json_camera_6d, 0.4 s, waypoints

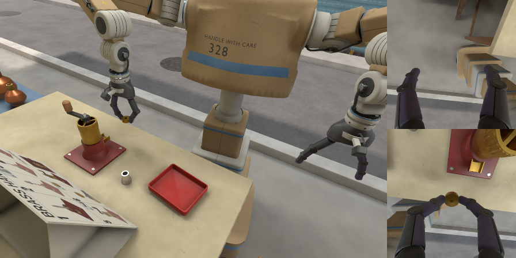R -240 -40 767, -7 79 61, -91 -30 28, 23, tips 0 -20 146, 0 20 146. L 365 103 580, -6 79 61, -94 -25 23, 126, tips 0 75 146, 0 -74 147. Base. Camera 1368, 6 -79 -61
{"right": {"position": [-0.240, -0.040, 0.767], "rotation": [-0.406, 0.541, -0.736, -0.911, -0.298, 0.284], "gripper": 0.023, "thumb": [0.000, -0.020, 0.146], "index": [0.000, 0.020, 0.146]}, "left": {"position": [0.365, 0.103, 0.580], "rotation": [-0.334, 0.562, -0.757, -0.940, -0.253, 0.228], "gripper": 0.126, "thumb": [0.000, 0.075, 0.146], "index": [0.000, -0.074, 0.147]}, "base": [0.000, 0.000, 0.000]}

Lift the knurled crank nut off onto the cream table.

{"right": {"position": [-0.236, -0.002, 0.804], "rotation": [-0.625, 0.448, -0.639, -0.778, -0.425, 0.463], "gripper": 0.008, "thumb": [0.000, -0.007, 0.141], "index": [0.000, 0.000, 0.138]}, "left": {"position": [0.365, 0.103, 0.580], "rotation": [-0.334, 0.561, -0.757, -0.940, -0.252, 0.228], "gripper": 0.126, "thumb": [0.000, 0.075, 0.146], "index": [0.000, -0.074, 0.147]}, "base": [0.000, 0.000, 0.000]}
